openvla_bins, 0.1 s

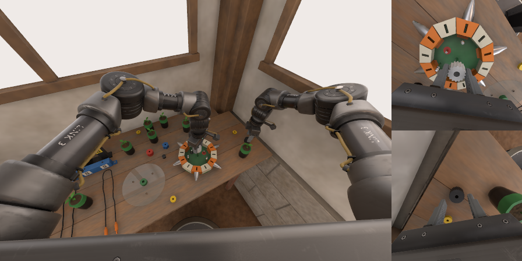R 330 38 807, 0 64 77, -23 75 -62, 50. L 11 92 685, 0 64 77, -55 64 -54, 38. Base. Head -3 50. Camera 1524, 0 -64 -77

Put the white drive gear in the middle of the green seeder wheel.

128 129 129 128 128 128 117 128 129 129 128 128 128 67 128 128 128 128 128
